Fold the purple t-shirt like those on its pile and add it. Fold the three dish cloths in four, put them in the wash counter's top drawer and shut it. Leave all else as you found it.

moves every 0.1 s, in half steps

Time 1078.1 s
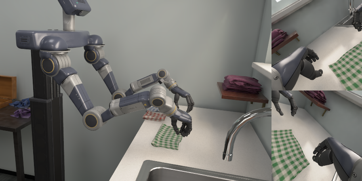C515 R554610500508598519594487532000t515537624i521554625m504552626r487551622l472554609e460597498 L570607567511596475414522547038t515480624i521427625m504427625r487426621l472424609e479604609

R482498513492468502500t500504500i500496500 L482488540502500495500
R482496513492468502500t500504500 L480488541502502495500
R482498513493468504500t500501500 L480488541503502492500
R482498513495468503500t501510496i499493497m500497498 L478490542503502492500
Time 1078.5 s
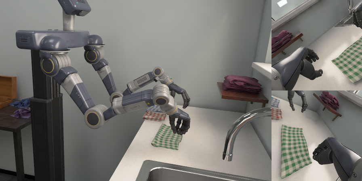C515 R551610503502599514584491554000t515540624i521552626m504551625r487551622l473553609e462595496 L566605576516596476416526548038t515480624i521427625m504427625r487426621l472424609e476607612

R482498513494466501500t502524490i498486494m501493497 L478492542503502492500
R483500515493466499500t503527487i498484493m501493496 L478492542501500493500
R483502515493468499500t503517492i500488495m500496498 L476492541500502491500
R482506513493468499500t501507497i499493497m500499499 L474492542500502491500
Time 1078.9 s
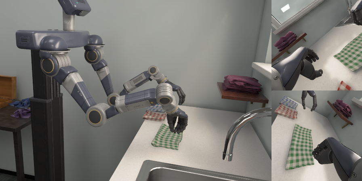C515 R547611506499600509567494574000t515545622i523550625m504549625r487551622l473553609e464592495 L562603586522595477419531549038t515480624i521427625m504427625r487426621l472424609e471610615

R483508515495468498500t500497500i497499499m499501500 L474492542500502491500
R483512515495468498500i499499499 L474494542499502489500
R483514515495468498500 L472496543501502488500
R485516514494468496500i500498500 L471496541502502490500
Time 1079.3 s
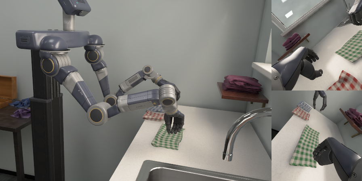C515 R544614509499600504547497588000t514542623i522551625m503550625r487551622l473553609e465591495 L556602595530593477422538550038t515480624i521427625m504427625r487426621l472424609e464613617

R486518513495470498500m501500500 L473496540500502491500
R487516511495474498500m501499500 L476496534498502492500
R489512510496480500500 L480498528499500494500
R492508506497488499500 L485498519500500496500
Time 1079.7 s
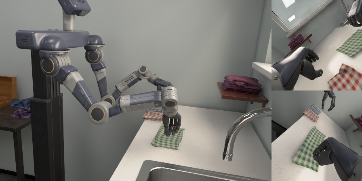C515 R542617511500600500530500595000t515542623i522551626m504549625r487551622l473553609e466590495 L552601602535591476425542550038t515480624i521427625m504427625r487426621l472424609e459615619

R495504503499492498500 L490498512
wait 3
Ri499498499
hold
L496500497
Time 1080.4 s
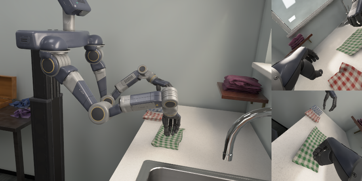C515 R542618511500600500528500596000t514541623i521551626m504549625r487551622l473553609e466589495 L552601603535591476425542551038t515480624i521427625m504427625r487426621l472424609e458615619

hold
L497498499
hold
hold
R498506501
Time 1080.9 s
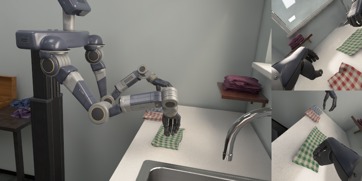C515 R542618511500600500528500596000t514541623i521551626m504549625r487551622l473553609e466589495 L551601602535591476425542551038t515480624i521427625m504427625r487426621l472424609e458615619

R498512501
R497520499
R497524499
R497526499
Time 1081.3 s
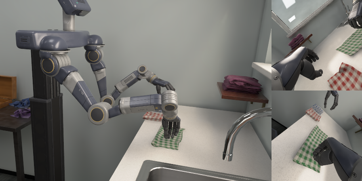C515 R542622511500600500528500596000t514541623i521551626m504549625r487551622l473553609e465591495 L551601602535591476425542551038t515480624i521427625m504427625r487426621l472424609e458615619

R496526500498500501500
R496522502
R498516501
hold
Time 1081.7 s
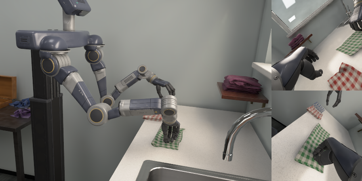C515 R542627511500600500528501596000t514541623i521551626m504549625r487551622l473553609e465592496 L551601602535591476425542551038t515480624i521427625m504427625r487426621l472424609e458615619

hold
R497498499
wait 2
R498500501
R498502501
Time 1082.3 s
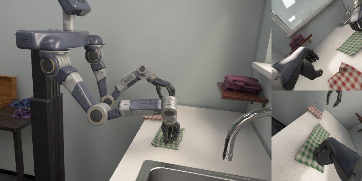C515 R542627511500600500528500596000t514541623i521551626m504549625r487551622l473553609e464592496 L551601602535591476425542551038t515480624i521427625m504427625r487426621l472424609e458615619

R498504501
R498504501m500499500r500496500l500498500
R498504501t502515494i499490496m500495498l500496500
Rt504529486i498482492m500491496
